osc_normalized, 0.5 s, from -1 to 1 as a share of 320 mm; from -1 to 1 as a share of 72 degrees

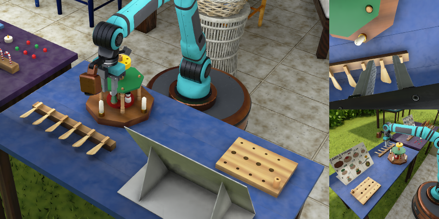R 843 62 194, 0 0 -100, -2 100 0, 30. Camera 1942 958 1230, -67 -40 -62, -54 84 5

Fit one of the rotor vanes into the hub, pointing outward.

[0.205, 0.103, -0.289, 0.004, 0.003, -0.024, 0.45]
